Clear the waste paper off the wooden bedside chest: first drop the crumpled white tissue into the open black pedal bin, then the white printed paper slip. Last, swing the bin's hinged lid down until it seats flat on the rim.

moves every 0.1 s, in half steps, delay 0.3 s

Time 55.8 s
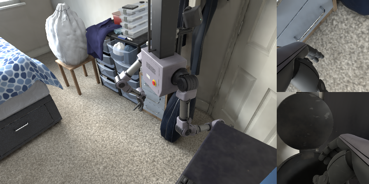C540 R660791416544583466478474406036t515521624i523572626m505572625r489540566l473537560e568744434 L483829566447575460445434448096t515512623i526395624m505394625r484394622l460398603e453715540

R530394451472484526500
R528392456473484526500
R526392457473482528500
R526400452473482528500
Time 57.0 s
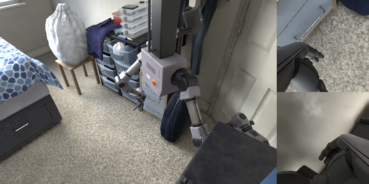C540 R675741384522576439526436428036t515521624i523572626m505572625r489540566l473537560e585719394 L483829566447575460445434448096t515512623i526395624m505394625r484394622l460398603e453715540

hold
hold
R502516495501500502500t500503500i500497500m500498500
R502532490t500506500i500495500m500495500
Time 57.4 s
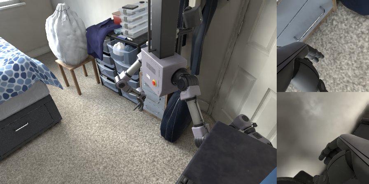C540 R676740382522576439526436428036t515521624i523572626m505572625r489540566l473537560e585717393 L483829566447575460445434448096t515512623i526395624m505394625r484394622l460398603e453715540

R502544490t500505499i500497499m500498499l500500499
R501548493t500501500i500498500m500499500
R501544497i500499500
R498534501t500503500i500497500m500497500r500500499
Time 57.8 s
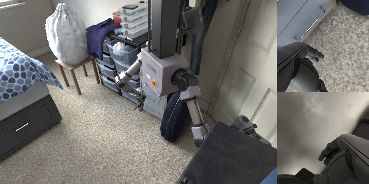C540 R676745381521577440526436428029t515525624i522569626m505568625r489540566l473537560e584720395 L483829566447575460445434448096t515512623i526395624m505394625r484394622l460398603e453715540

R497520508t499500500i500499500m500499500r500500501l500500501
R494504516499498498500t500502500i500499500m500499500r500500501
R489500527498498496500t500500501i500501500
R486500540496498497500
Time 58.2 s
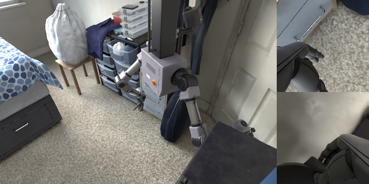C540 R676753380521577439526436428025t515527624i522566625m505567625r489540566l473537559e583724400 L483829566447575460445434448096t515512623i526395624m505394625r484394622l460398603e453715540

R480504556496498497500
R475506569494498496500
R471514580493498494500t500500499
R468524588492498493500
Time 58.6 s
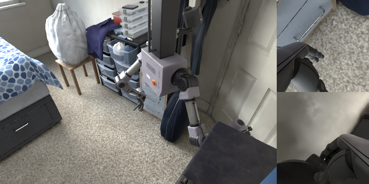C540 R674753387523575438526434429025t515527625i522567625m505567625r489540567l473537560e580729405 L483829566447575460445434448096t515512623i526395624m505394625r484394622l460398603e453715540

R466534589492496493500
R465544591492496493500
R467554586492496493500
R470564582492494493500
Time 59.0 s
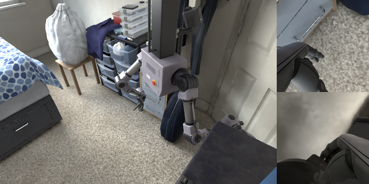C540 R668756403527571435524430433025t515527624i522567625m505567625r489540567l473537560e572740422 L483829566447575460445434448096t515512623i526395624m505394625r484394622l460398603e453715540

R471572575493494494500
R474578567493494494500
R478580557495496494500
R481582549495496494500
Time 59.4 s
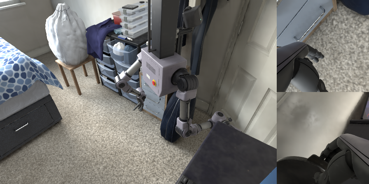C540 R661767421533565432522425438025t515527624i522567625m505567625r489540567l473537560e565745440 L483829566447575460445434448096t515512623i526395624m505394625r484394622l460398603e453715540

R485576538495496494500
R488570530496496495500
R490560522496496495500
R494550516496496497500
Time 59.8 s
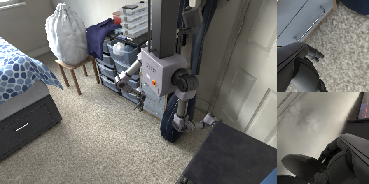C540 R657784433537560430521421443025t515527624i522567625m505567625r489540567l473537560e565746451 L483829566447575460445434448096t515512623i526395624m505394625r484394622l460398603e453715540

R495542509
R496534506499498498500
R498526505
R498520505
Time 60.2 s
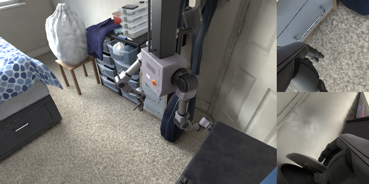C540 R655795437541557429520418446026t515526624i522567625m505567625r489540567l473537560e570746456 L483829566447575460445434448096t515512623i526395624m505394625r484394622l460398603e453715540

R499516503500498500500
R499514503t500501501
R498512501
R499510503499500498500
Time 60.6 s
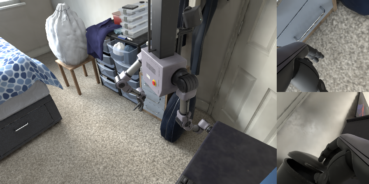C540 R655801438542556429519417447026t515526624i522567625m505567625r489540567l473537560e573746458 L483829566447575460445434448096t515512623i526395624m505394625r484394622l460398603e453715540

R500510500
R500510500t500502499
R500508500
R500508500
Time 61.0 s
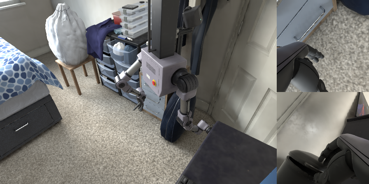C540 R655803438543555429519417448026t515526625i522567625m505567625r489540567l473537560e575746459 L483829566447575460445434448096t515512623i526395624m505394625r484394622l460398603e453715540

R500508500
R500508500498500501500
R501506502
R501506502
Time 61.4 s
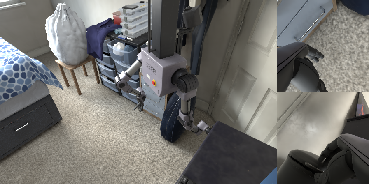C540 R655805438544555429519417448026t515527625i522567625m505567625r489540567l473537560e577746460 L483829566447575460445434448096t515512623i526395624m505394625r484394622l460398603e453715540

hold
hold
Rt500499500
hold
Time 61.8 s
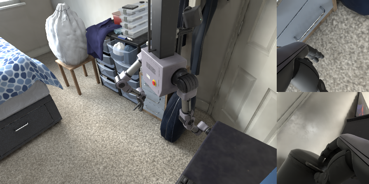C540 R655806439543554428519416448025t515527624i522567625m505567625r489540567l473537560e578745461 L483829566447575460445434448096t515512623i526395624m505394625r484394622l460398603e453715540

R498500501t500498500i500501500m500501500
R498500505t500495500i500505500m500505500
R494498511500498500500t500492500i501508500m500508500
R491492524503496501500t500490500i501510500m500510500
R487484533506492504500t500489500i501510500m500511500
